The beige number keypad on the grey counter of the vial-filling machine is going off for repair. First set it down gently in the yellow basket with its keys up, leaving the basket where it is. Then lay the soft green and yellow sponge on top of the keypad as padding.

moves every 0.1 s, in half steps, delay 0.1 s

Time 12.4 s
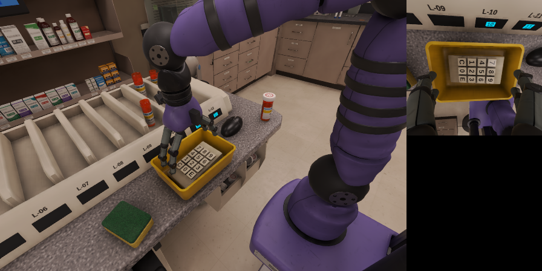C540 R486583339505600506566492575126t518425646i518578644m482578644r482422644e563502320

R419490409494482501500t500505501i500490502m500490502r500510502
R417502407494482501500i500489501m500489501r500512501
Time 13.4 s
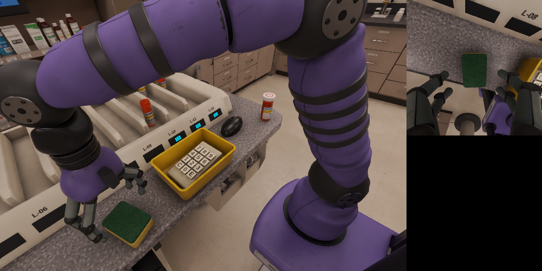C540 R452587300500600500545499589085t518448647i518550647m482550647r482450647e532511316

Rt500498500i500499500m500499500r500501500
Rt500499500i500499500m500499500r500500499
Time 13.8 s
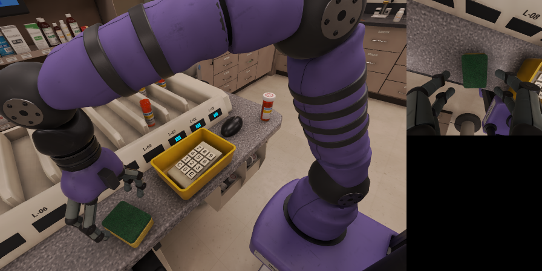C540 R452587300500600500545500589083t518448647i518547647m482547647r482452647e532511316

R499526502r500499500
R499544502
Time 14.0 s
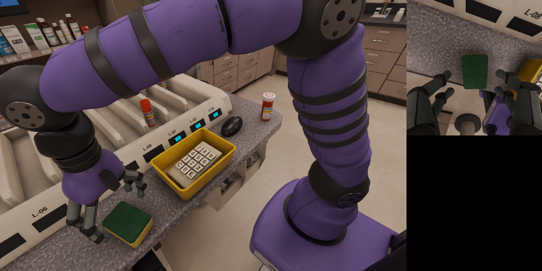C540 R452589300500600500545500589082t518451647i518548647m482548647r482451647e532511316

R499554502500502500500
R500554500
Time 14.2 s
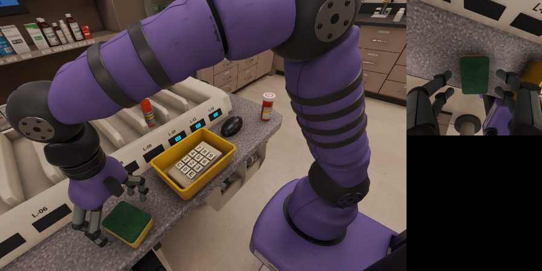C540 R452594300500600500545500589081t518451647i518548647m482549647r482451647e531511316

R500546500t500503500i500497500m500497500r500503500
R500534500t500509500i500492500m500492500r500508500
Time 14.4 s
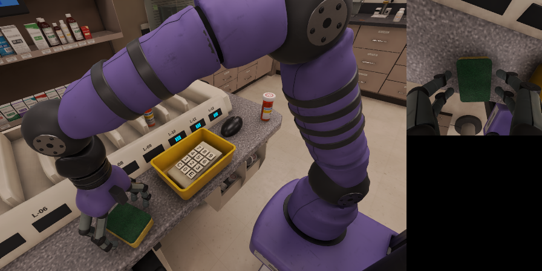C540 R452600300500600500545500589081t518451647i518548647m482549647r482451647e530512316

R502524500t500512500i500488500m500488500r500512500
R502512500i500488500m500488500r500512500
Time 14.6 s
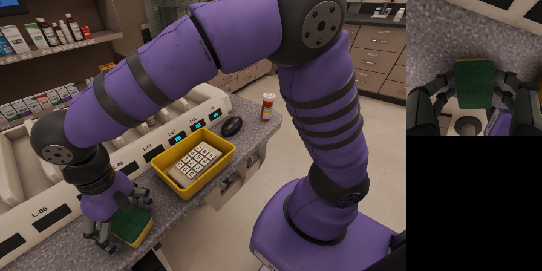C540 R452604300500600500545500589071t518457647i518544647m482544647r482456647e528513316

Rt500509500i500495500m500495500r500505500
Rt500505500i500495500m500495500r500505500
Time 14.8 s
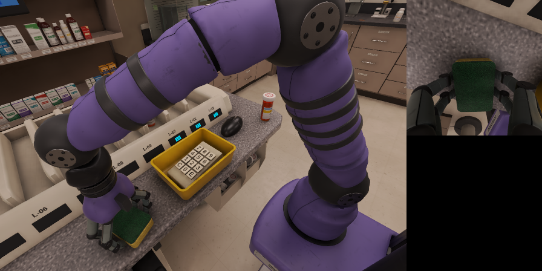C540 R452605300500600500545500589060t518462647i518538647m482538647r482462647e528513316

Rt500505500i500495500m500495500r500505500
hold
Rt500503499i500497500m500497500r500503500
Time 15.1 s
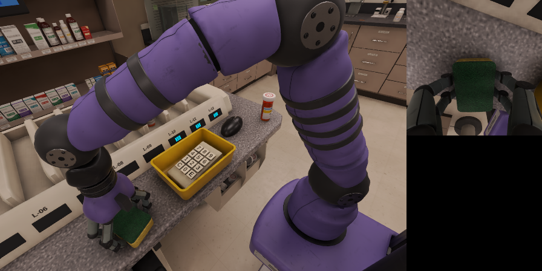C540 R452605300500600500545500589056t518465647i518537647m482537647r482463647e528513316

R500496500t500507498i500491498m500491498r500508498
R500482500t500511497i500486497m500486497r500514497
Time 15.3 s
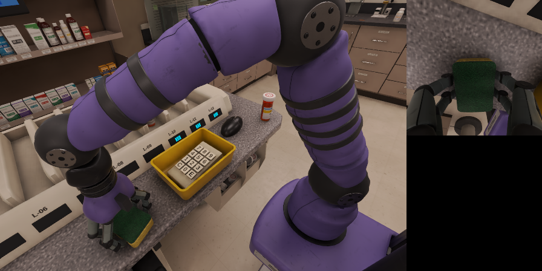C540 R452604300500600500545500589055t518465647i518537647m482537647r482464647e528513316

R500462500500496500500t500511498i500485497m500485497r500515497
R500436500500482498500t500510498i500486498m500487498r500513498
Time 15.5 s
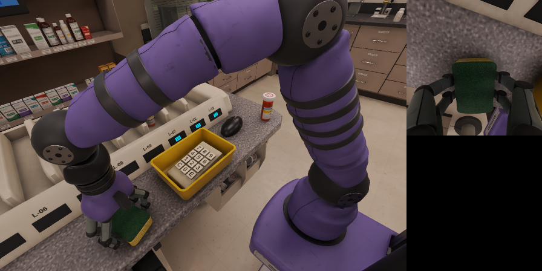C540 R452602300500600500545500589046t518470646i518532646m482532646r482469646e529513316

R501416504499468496500t500507499i500491499m500491499r500509499
R515406519500454494500i500494500m500494500r500505500
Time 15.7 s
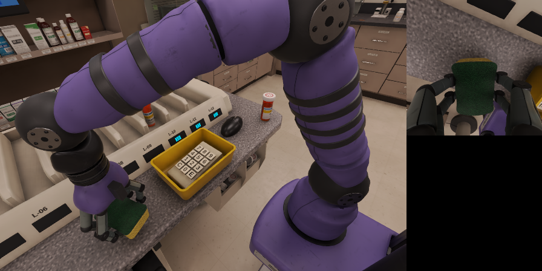C540 R452594300501600500537500593040t518472646i518528646m482528645r482472645e530512316

R534410539500446494500t500504500i500497500m500496500r500503500
R554440561500444494500t500503500i500497500m500497500r500502500
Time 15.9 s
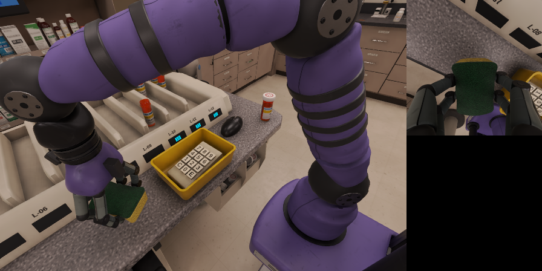C540 R454584303503600501518499598040t518473646i518529646m482529646r482472646e532511317

R571472577502442493500t500502500i500497500m500497500r500502500
R577494586502442493500i500498500m500498500r500502500
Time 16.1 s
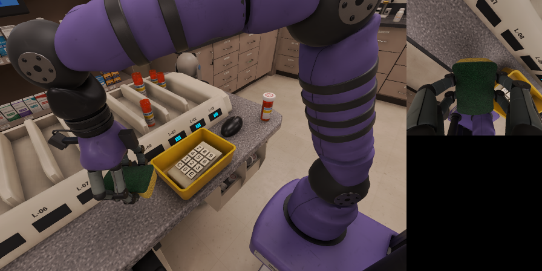C540 R461578311505600502497498600042t518472646i518530647m482530647r482471646e538508319

R578502588502442493500t500502500r500502500
R578506588502442491500i500497499m500497499
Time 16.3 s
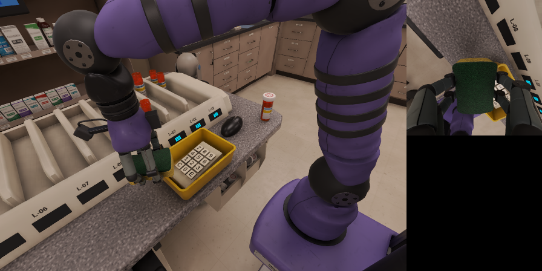C540 R470578320506600504475498597044t518472647i518531647m482531647r482470647e546505321

R577508584502444491500i500497499m500497499r500502500
R568514576500448494500
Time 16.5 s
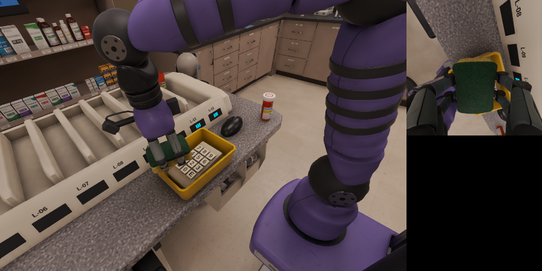C540 R478579330508599506455498589045t518471647i518532647m482532647r482469647e553504321

R555522563501456496500
R534524539501468496500t500503499
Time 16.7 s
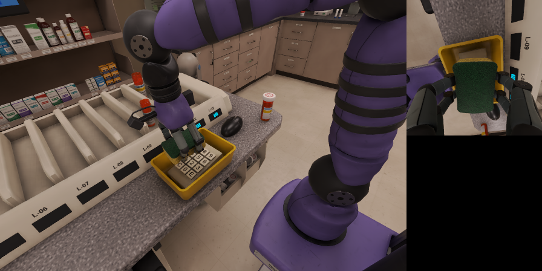C540 R487582339509599508436499577046t518471647i518533647m482533647r482468647e561502320

R517522518501480496500
R506514507501490498500
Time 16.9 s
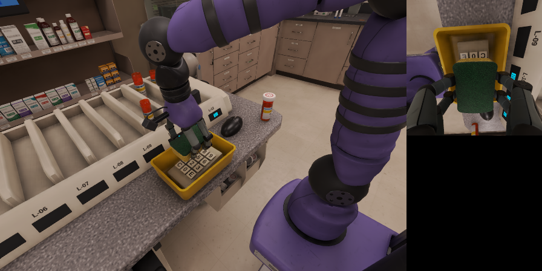C540 R489584342509599509430500571047t518470647i518533647m482533647r482468647e562502320

R500506502
Rt500503500i500496500m500496500
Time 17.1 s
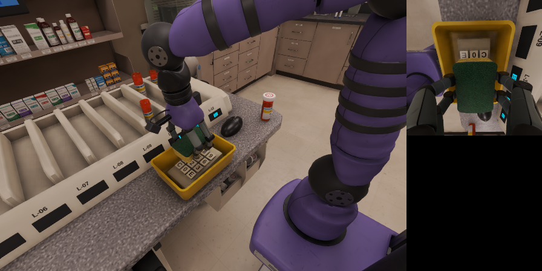C540 R489585342509599509429500570047t518470647i518533647m482533647r482468647e562502320

hold
R500502500r500503499
R500514500
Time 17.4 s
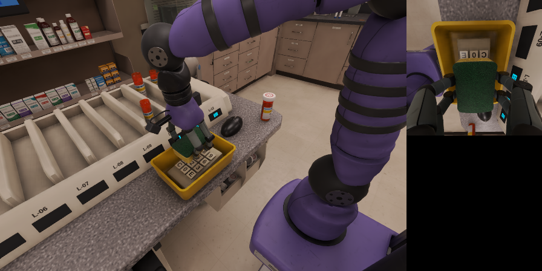C540 R489585342509599510429500570048t518470647i518534647m482534647r482468647e562502320

R500530500
R500540500
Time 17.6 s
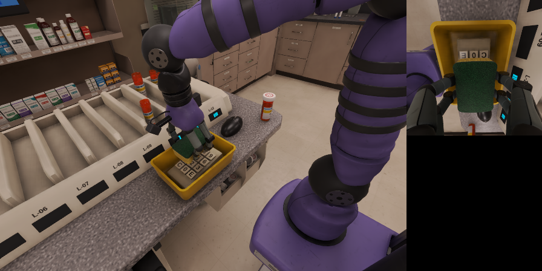C540 R489587342510599510429500570048t518470647i518534647m482534647r482468647e561502321

R500542498
R500534498
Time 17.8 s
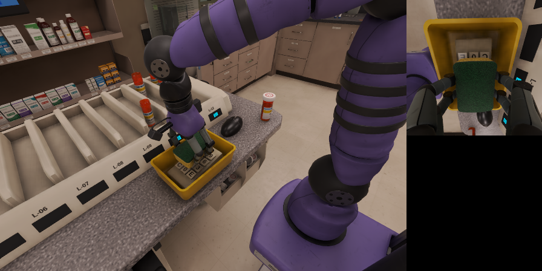C540 R489592342510599510429500570048t518470647i518534647m482534647r482468647e560503321

R500522500
hold
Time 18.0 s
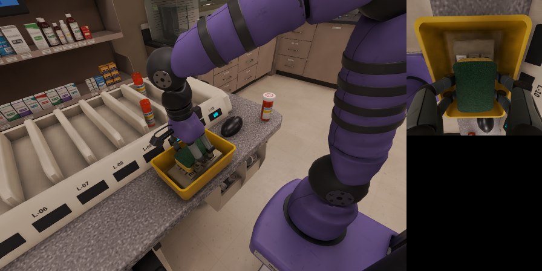C540 R489595342510599509429500570048t518470647i518534647m482534647r482468647e559503322

hold
hold
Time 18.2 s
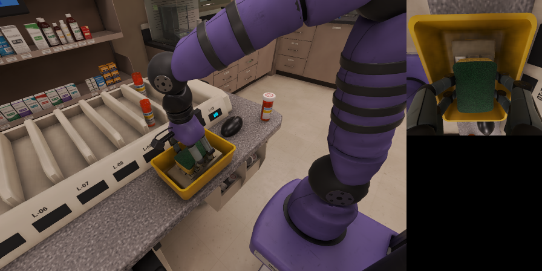C540 R489596342510599510429500570048t518470647i518534647m482534647r482468647e559503322

R500500500
Rt500503499i500496499m500496499
Rt500499499i500499499m500499499r500499500
Rt500491500i500506500m500506500r500493500
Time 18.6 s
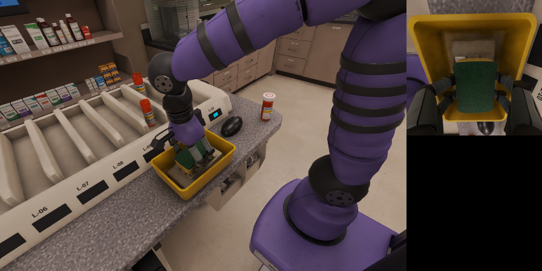C540 R489596342509599510429500570048t518470647i518534647m482534647r482467647e559503322

Rt500487500i500510500m500510500r500489500
Rt500488500i500510500m500510500r500490500
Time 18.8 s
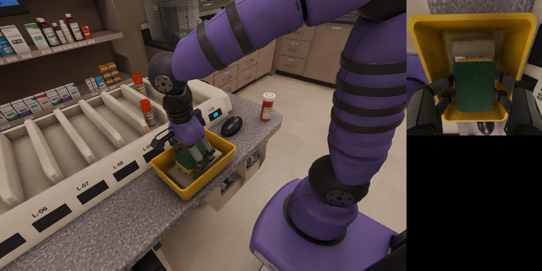C540 R489596342510599510429500570058t518463647i518538647m482538647r482463647e559503322

Ri500507499m500507499
Rt500497499i500503499m500503499
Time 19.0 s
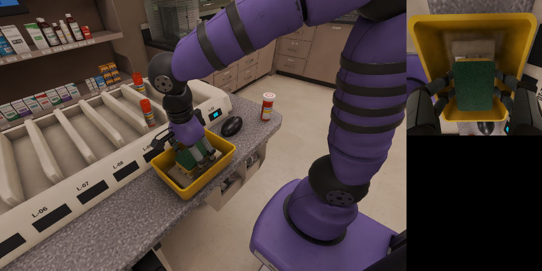C540 R489596342510599510429500570074t518455647i518545647m482545647r482456647e559503322

hold
R502496500t500501500
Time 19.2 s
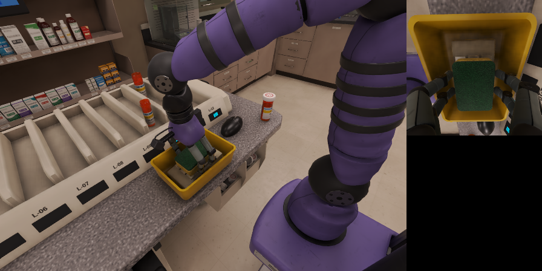C540 R489596342509599510429500570075t518454647i518545646m482545646r482455647e559503322

R502482500
R500462500
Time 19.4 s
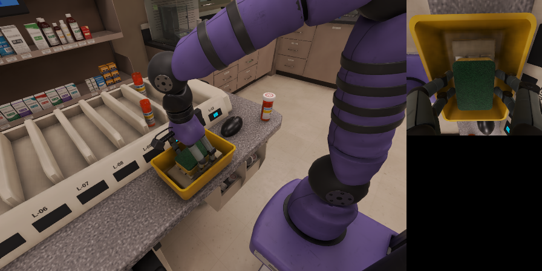C540 R489595342510599510429500570075t518455646i518545646m482545646r482455647e559503321

R498436500
R500416500
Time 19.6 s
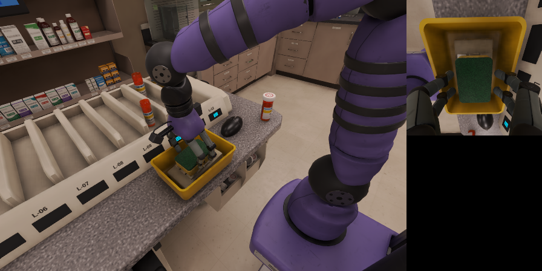C540 R489590342509599510429500570074t518455647i518545646m482545646r482455647e560502321

R502408500
R500412500
